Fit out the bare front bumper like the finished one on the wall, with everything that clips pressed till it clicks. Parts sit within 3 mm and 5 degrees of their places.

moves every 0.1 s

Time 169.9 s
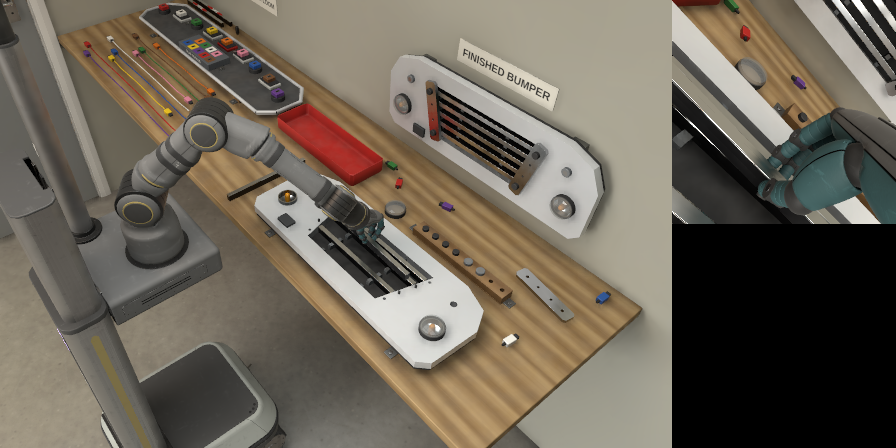C545 R518770508500600500578500562007t514529605i520549606m506548605e435681501

R499502500
R499504500500498500500
R499506499
R500507499501498500500t501515495i499492497m499493497
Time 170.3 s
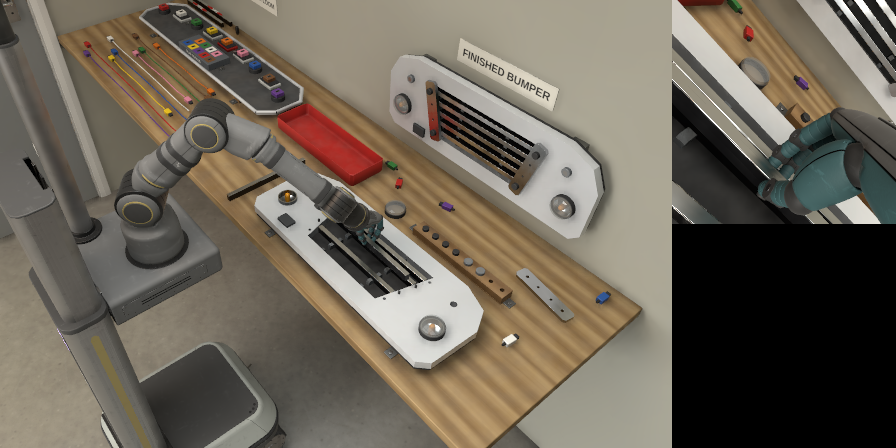C545 R518772508500600500577500563007t514529605i520549606m506548605e435681501

R500507499
R500507499
R500507500
R499506500
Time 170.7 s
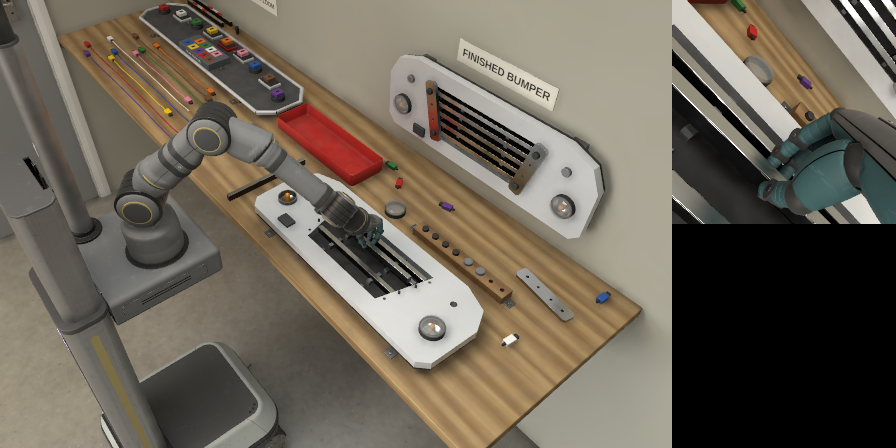C545 R518774508500600501577499564007t513529605i521548606m505548605e437683500

R498505499
R497503498
R496502497
R495501496
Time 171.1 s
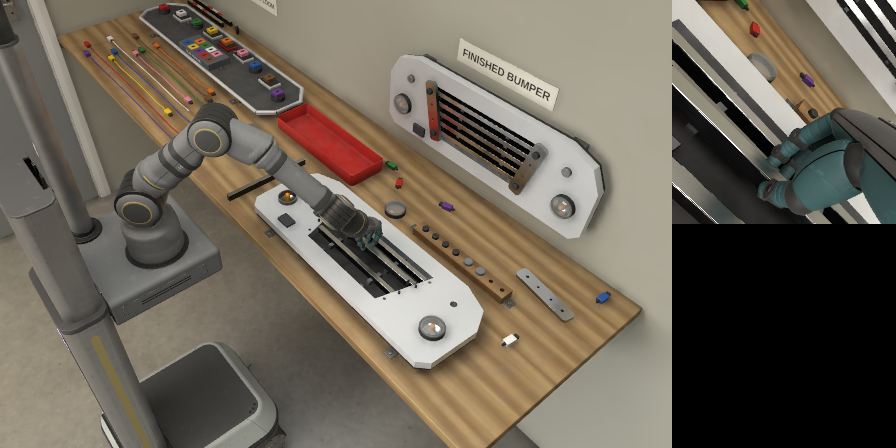C545 R517776508500600501577499564007t513529605i521548606m505548605e437683500

R495500496
R495501496
R497502498
R499504499
